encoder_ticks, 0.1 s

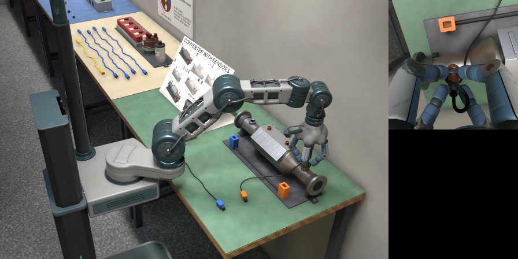R joints 36 -14 39 60 0 81 -64, 638 -281 140, 0 0 -100, 75 66 0, 29, tips 0 -24 157, 24 0 157, 0 24 157, -24 0 158. Torso joints 577. Base. Camera -210 -1246 1118, 33 75 -57, 92 -40 0
2459,1892,2491,2730,2048,2974,1319,29,0,-24,157,24,0,157,0,24,157,-24,0,158,577,0,0,2048

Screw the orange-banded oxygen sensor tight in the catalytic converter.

2458,1894,2490,2731,2048,2973,1324,23,0,-19,157,20,0,157,0,19,157,-18,0,157,577,0,0,2048
